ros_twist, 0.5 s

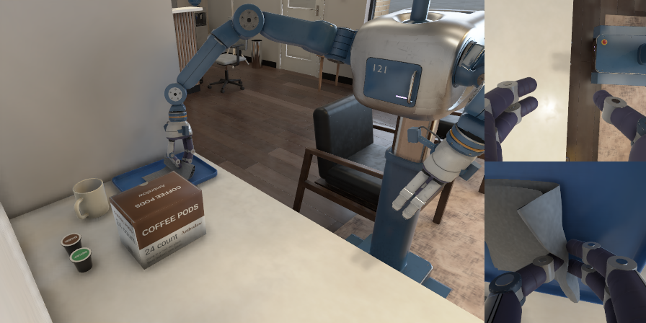R 667 -462 40, 16 19 -97, -98 -8 -18, 0, tips 0 -9 146, 12 9 148, -12 7 147. L 559 241 203, 0 -34 -94, -100 0 0, 59, tips 0 39 146, 12 -38 146, -12 -38 147. Camera 1153 421 595, -57 -66 -49, -75 66 -3

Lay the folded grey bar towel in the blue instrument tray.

right_twist: {linear: {x: -0.030, y: -0.004, z: -0.018}, angular: {x: 0.02, y: 0.06, z: 0.01}}
right_gripper: {position: 0.000}
right_thumb: {thumb_x: 0.000, thumb_y: 0.000, thumb_z: 0.000}
right_index: {index_x: 0.000, index_y: 0.000, index_z: 0.000}
right_middle: {middle_x: 0.000, middle_y: 0.000, middle_z: 0.000}
left_twist: {linear: {x: -0.001, y: 0.000, z: 0.000}, angular: {x: 0.00, y: 0.00, z: 0.00}}
left_gripper: {position: 0.060}
left_thumb: {thumb_x: 0.000, thumb_y: 0.000, thumb_z: 0.000}
left_index: {index_x: 0.000, index_y: 0.000, index_z: 0.000}
left_middle: {middle_x: 0.000, middle_y: 0.000, middle_z: 0.000}
